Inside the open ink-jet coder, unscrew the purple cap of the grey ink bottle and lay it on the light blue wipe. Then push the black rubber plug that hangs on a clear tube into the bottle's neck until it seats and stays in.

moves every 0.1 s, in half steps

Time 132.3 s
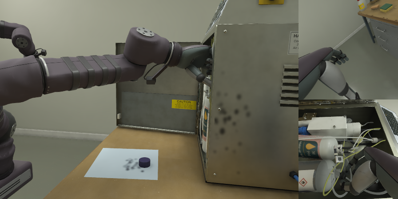C510 R551514395576557468557467575016t515519639i515567641m507535580r491532570l477532562e419514345 L365531523500600500485500401114t515524637i521391641m504391641r487390636l472389618e276468460

R499504496i500498500
hold
Ri500499500
hold
Ri500499500
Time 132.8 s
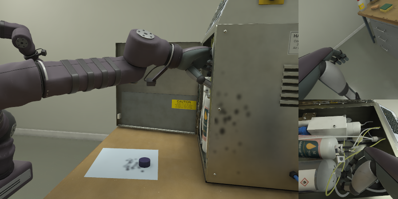C510 R552515395576557469556466575015t515519639i515564641m507535580r491532570l477532562e419515344 L365531523500600500485500401114t515524637i521391641m504391641r487390636l472389618e276468460

hold
hold
R498498500507502496500
R498500500513502489500
R496500499518502484500
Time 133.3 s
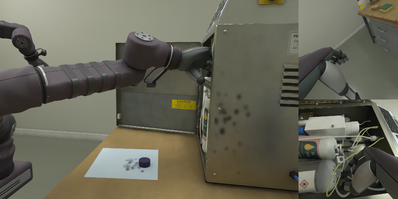C510 R552515395578555471556460573015t515519639i515564641m507535580r491532570l477532562e419518343 L365531523500600500485500401114t515524637i521391641m504391641r487390636l472389618e276468460

R497500497518502484500
R497500497513500489500
hold
R498498500502500499500
